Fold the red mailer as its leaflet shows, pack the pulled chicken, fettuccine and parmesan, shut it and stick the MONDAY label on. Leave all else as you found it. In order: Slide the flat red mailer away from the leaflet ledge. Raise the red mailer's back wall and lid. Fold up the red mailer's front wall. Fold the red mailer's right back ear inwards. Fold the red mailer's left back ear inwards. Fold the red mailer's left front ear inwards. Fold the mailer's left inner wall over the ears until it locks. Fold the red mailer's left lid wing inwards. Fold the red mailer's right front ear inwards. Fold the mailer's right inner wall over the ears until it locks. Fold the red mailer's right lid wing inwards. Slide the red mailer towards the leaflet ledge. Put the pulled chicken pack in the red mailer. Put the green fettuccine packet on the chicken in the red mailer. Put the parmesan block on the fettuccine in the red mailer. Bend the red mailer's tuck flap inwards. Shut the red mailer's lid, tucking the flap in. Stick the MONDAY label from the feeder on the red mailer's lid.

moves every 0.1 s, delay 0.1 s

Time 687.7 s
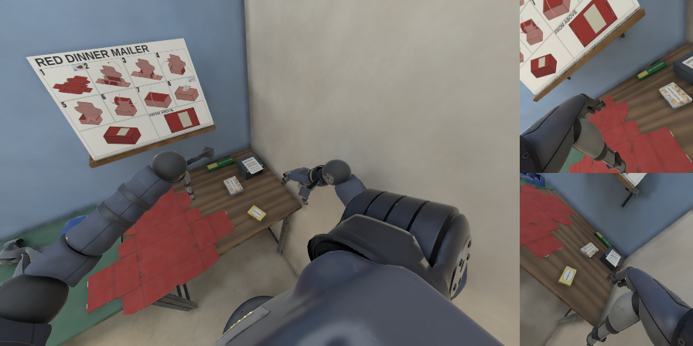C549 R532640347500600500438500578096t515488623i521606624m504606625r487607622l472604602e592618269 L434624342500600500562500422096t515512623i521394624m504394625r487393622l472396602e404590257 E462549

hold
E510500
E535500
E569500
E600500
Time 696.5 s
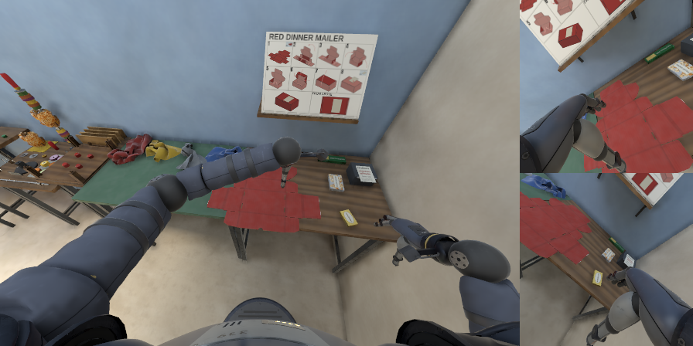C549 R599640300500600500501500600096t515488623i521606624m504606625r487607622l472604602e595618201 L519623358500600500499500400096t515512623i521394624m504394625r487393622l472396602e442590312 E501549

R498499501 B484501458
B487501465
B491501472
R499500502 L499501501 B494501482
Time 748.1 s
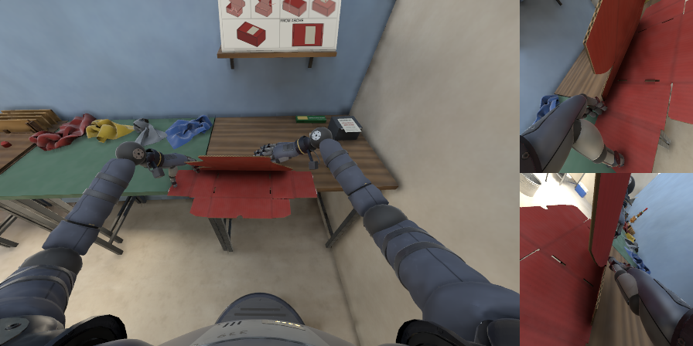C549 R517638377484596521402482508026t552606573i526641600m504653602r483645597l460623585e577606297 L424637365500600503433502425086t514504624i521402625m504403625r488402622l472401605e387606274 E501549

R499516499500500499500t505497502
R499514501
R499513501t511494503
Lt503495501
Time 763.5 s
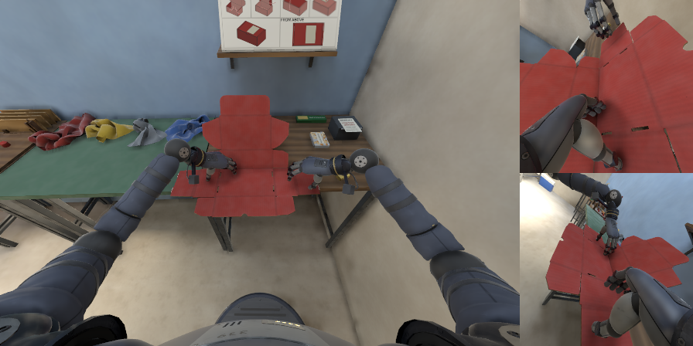C549 R537630355485598514410480539068t513505624i521588626m504588625r488589621l473587610e605607276 L459638366494598518408502460094t510507624i519397624m504398625r487399622l472399604e402610284 E501549

R496509533500508481500
R497514524500506486500
R499518513500503493500
R499517506
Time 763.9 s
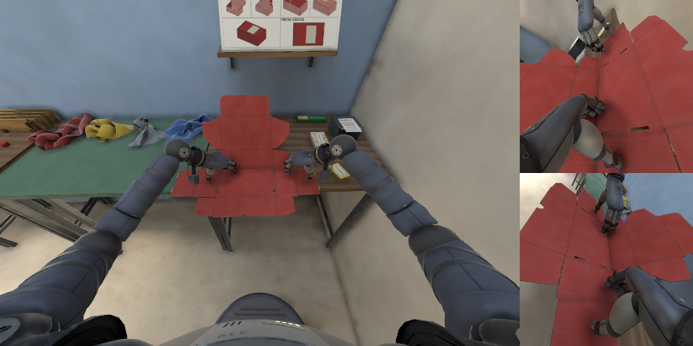C549 R537635365507599514412499547068t515505624i521588626m504588625r488589621l473587610e598604285 L460637366494598518408502461094t510507624i520397624m504398625r487399622l472399604e402610284 E501549

R499516502
R499514501
R500516500499500499500i500502500 L498514498
R501517501
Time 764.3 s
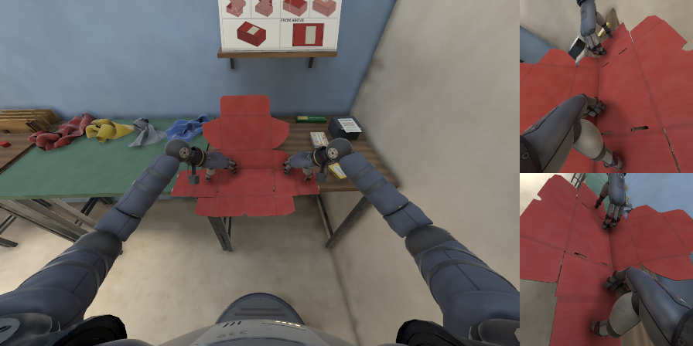C549 R537637366506599516412498547068t514505624i520586625m504588625r488589621l473587610e598605286 L460638367494598519408502460094t509507624i519397624m504398625r487399622l472399604e403610285 E501549

R501518501t502501501i501503500
hold
Rt502502501i501504500
Ri501505500
Rt502505500i501499500m500496500r500496500l500499500
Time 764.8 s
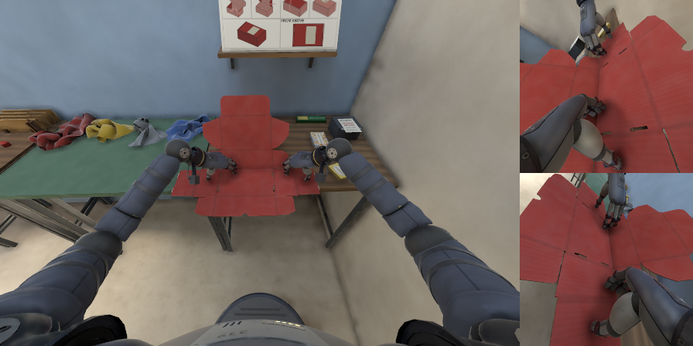C549 R537637366507599515412499547068t514504624i520586625m504588625r488589621l473587610e598605286 L460638367494598519408502460094t508506624i519397624m503398625r487399622l472399604e403610285 E501549

Ri501497500m500495500r500495500 L498510499497500500500
Rt501505500 L498505499497501500500
Rt501506500 L500500500498505500500
Rt502516500i500492501m500497500l499502498 L502495502499510500500i501504501
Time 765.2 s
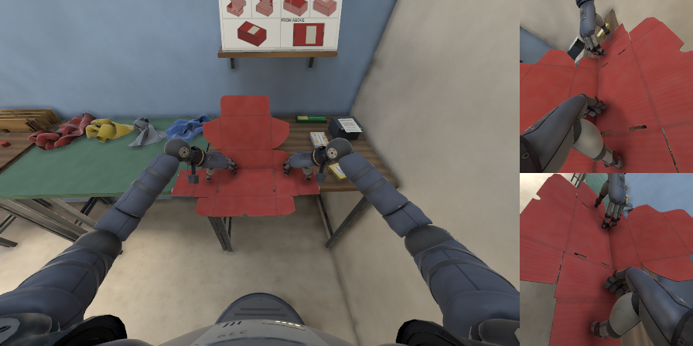C549 R537637366506599515412498547066t514503624i521585624m504583625r488584621l474583611e598605286 L460637366494598517407501463092t512506624i521398625m504399625r487399622l472399604e403609285 E501549

Rt502530498i500486500m500494499 L505494504499517500500
Rt503535496i500483499m500493499 L506497505499522500500t501501500i500500501
R503518500t504527497i500485499 L507502506499521500500i500499500
Rt503510499i500490500m499500500 L506505505500517500500
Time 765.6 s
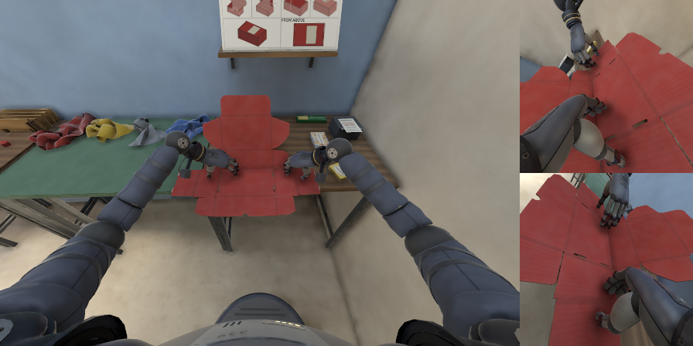C549 R536637366505599516412497547031t515532622i520580625m504577624r488584621l473585609e598606285 L462635366499598517400501490093t515507625i521399626m504399625r487399622l472399604e405605291 E501549

Rt500482503i501500501m500503501r500496500l500497500 L504508503500509500500
Rt499476503i501505501m500506501r500499500l500501500 L503510502500503500500
R506517498t499473503 L502511502
R501502503500500500500t500472502i501504501m500503500r500502500 L501502502i501494498
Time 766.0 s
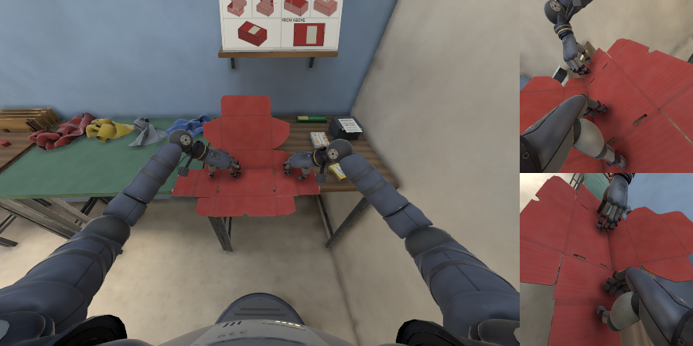C549 R537637367505599516412496547040t515526622i520581625m504582625r488582621l473585609e598606285 L463637367502598518400502499091t515508624i520404627m504399625r487399622l472399604e407605293 E501549

Rt500471501i502504501 Li501493497
Rt501477499i501501500 L501502503t500499500i501493497
Ri500499499 Li501493496
R501504498t501493499i499498499 Li501493496
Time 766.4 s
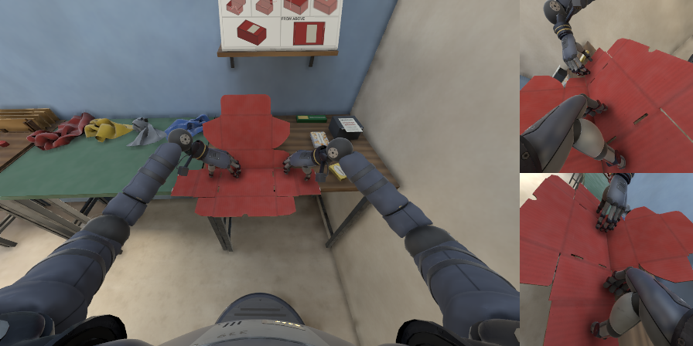C549 R536636366505599517412496547070t514499623i522584626m504583625r488584621l473586609e598605284 L463637367501598518400501499092t515507624i521400626m504399625r487399622l472399604e407605292 E501549

R500503499t502499500 L500502500i501493495
Rt502503500 Lt500499500i500499500
Rt502505501 Li499503502
Rt502508501 Li499505503
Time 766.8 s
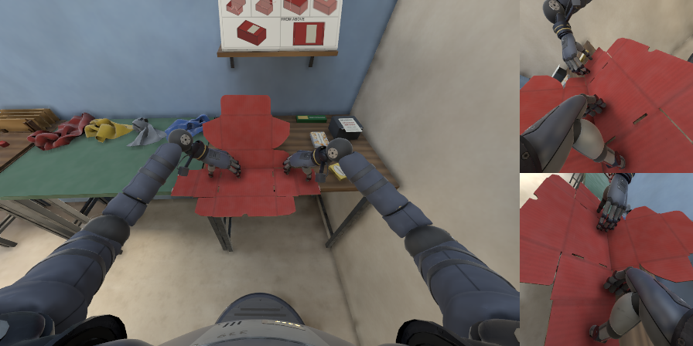C549 R536637366505599516412497547069t514499623i521583625m504583625r488584621l473586609e598605284 L463637366500598518400501499094t515507624i522396624m504399625r487399622l472399604e406605291 E501549

Rt502509501
Rt502511500
Rt503512500 Li500502501
Rt503512500
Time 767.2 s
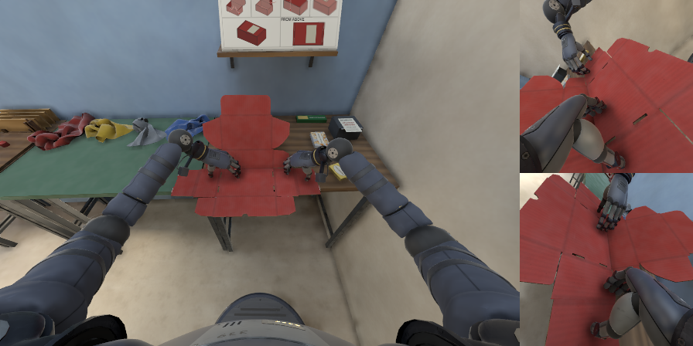C549 R536636366505599516412497547062t515506624i521583625m504583625r488584621l473586609e598605285 L463637367501598518400501499093t515507624i521398625m504399625r487399622l472399604e406605292 E501549

R499505499t502511500 L499503501i500503501
R501511497498499500500t502510500 L499509500
R502516496497499499500 L498515500
R502517497497500499500t503509501 L498518501499500501500t501498501
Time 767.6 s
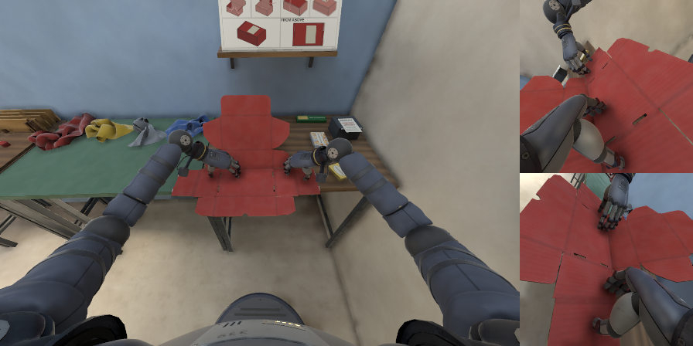C549 R537637367506599516411498546058t513511623i520584625m504583625r488584621l473586609e598605286 L463638367501598519400501499093t513508624i520398625m504399625r487399622l472399604e406605292 E501549

R501516499t504507501 L498519502i501503501
R500512500t506505501i502497501 L498520502t503498501
R500506499i502496501 Li502504500
R499496495499501502500t507504501i502495501 Lt504498500
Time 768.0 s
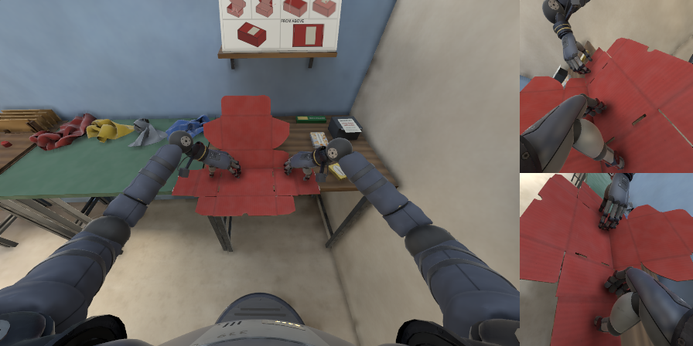C549 R537637366507599515412499547054t514515624i520585625m504583625r488584621l473586609e598605286 L463638368501598519400502499093t513508624i520399625m504400625r487399622l472399604e406606293 E501549

R496487489500503505500t506502501
R491481478502508511500t500497500i500499500 Lt504497501i502504501
R485483467504512517500t497495500i500501500 L497520501
R482486462505514519500t496495499 Lt504496502
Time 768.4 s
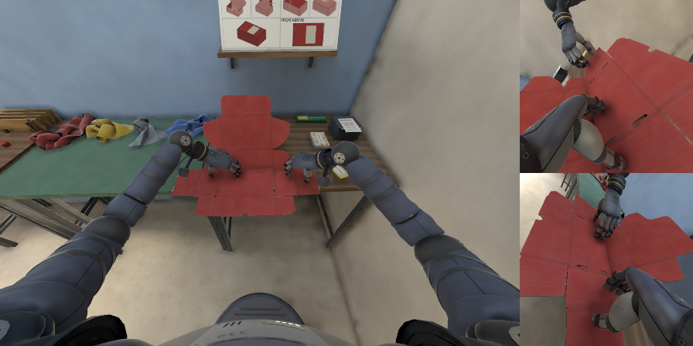C549 R533630356494598518418485556053t517514625i521582626m504583625r488584621l473586609e603608276 L463637367501598519400501499094t514508624i521398624m504399625r487399622l472399604e406605292 E501549

R479487462505513518500 Lt504496501i502505502
R474490464505512517500
R469494465506510515500 Lt505496501
R462497467507507512500
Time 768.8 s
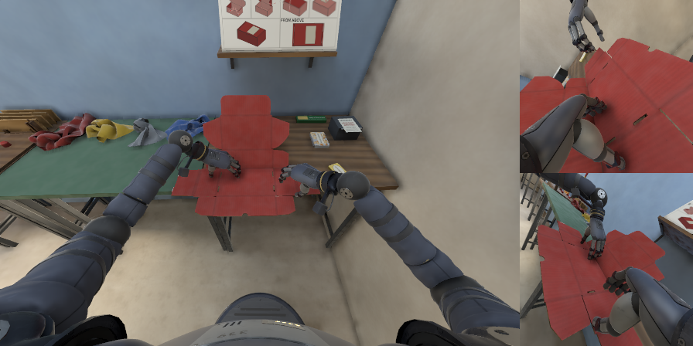C549 R522625339474592530436461566057t515511624i521582626m504583625r488584621l473586609e603618258 L463637368501598519400502499094t514508624i521399625m504399625r487399622l472399604e406605292 E501549

R457500469508505510500e465533462 Lt505495501
R454502471508503509500e457532460
R454504473508503508500 Lt505494502i501505502
R458508477507503506500
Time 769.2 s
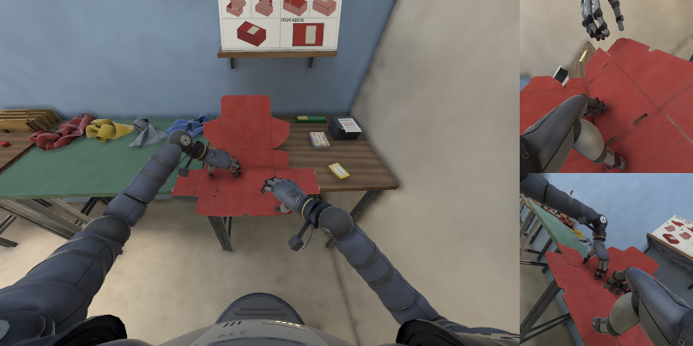C549 R503624326464583542447444564057t515511624i521582626m504583625r488584621l473586609e586631241 L463637368501598519400502499094t515508624i521399626m504399625r487399622l472399604e406605292 E501549

R464514483506502505500
R473522493 Li501505501
R480529501501500501500 Lt505494501
R484531504
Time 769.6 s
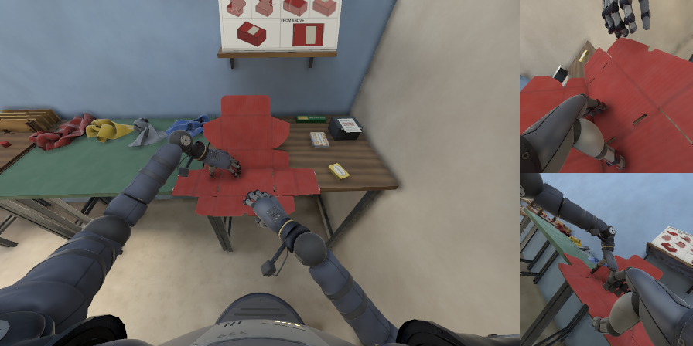C549 R491632321461579548451438561057t515511624i521582626m504583625r488584621l473586609e575635230 L463637368501598519400502499093t515508624i521399626m504399625r487399622l472399604e406605293 E501549

R486528506 L497520500i501505500
R491518512
R496508518 Li501506501
R499503520
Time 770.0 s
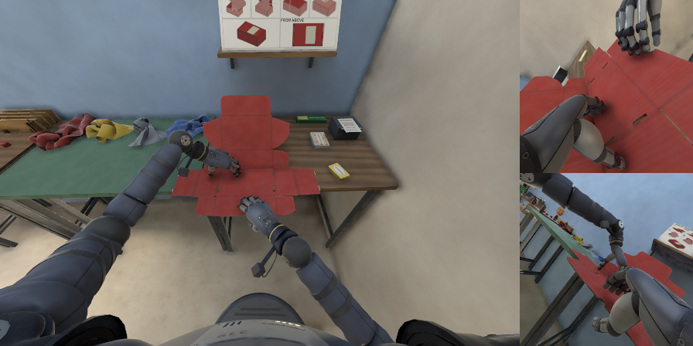C549 R487639324461578548451438561057t515511624i521582626m504583625r488584621l473586609e571635231 L463637368501598519400501499094t514508624i521398624m504399625r487399622l472399604e406605292 E501549

R499501520 Lt506493502i501507502
R499501516
R499501512 Li501508502
Lt506492502
